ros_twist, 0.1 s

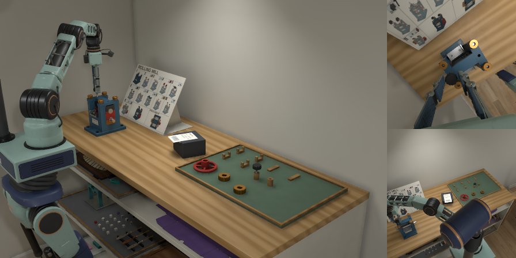R 491 465 211, 0 0 -100, -33 -94 0, 41. Base. Camera -519 -1542 830, 59 72 -36, 77 -63 -1

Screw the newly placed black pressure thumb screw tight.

twist: {linear: {x: 0.000, y: 0.000, z: 0.000}, angular: {x: 0.01, y: 0.00, z: 2.09}}
gripper: {position: 0.041}
cmd_vel: {linear: {x: 0.000, y: 0.000}, angular: {z: 0.00}}
